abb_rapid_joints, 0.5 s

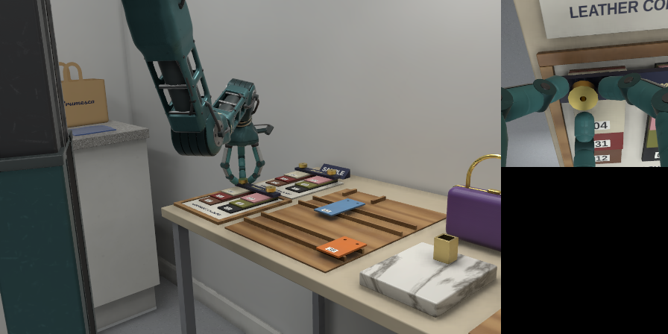R joints -55 21 87 15 -71 158, 331 410 843, -1 0 -100, -22 -97 0, 31, tips 0 -24 152, 20 11 151, -21 12 152. Torso joints 695. Base. Camera 4 -830 1193, 26 93 -24, 96 -28 -4
MoveAbsJ [-55.4,21.3,87.2,14.6,-71.5,158.5], vmax, fine, tool0;
g_MoveTo 30.5;
Set_thumb [0.0,-24.2,151.9];
Set_index [19.7,11.3,151.2];
Set_middle [-20.6,11.9,152.0];
Set_torso [695.2];
Set_base [0.0,0.0,0.0];

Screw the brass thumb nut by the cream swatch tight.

MoveAbsJ [-50.2,30.8,71.5,39.7,-94.4,104.2], vmax, fine, tool0;
g_MoveTo 29.7;
Set_thumb [0.0,-22.5,151.9];
Set_index [19.1,11.2,152.1];
Set_middle [-19.3,11.3,152.0];
Set_base [0.1,0.0,0.0];
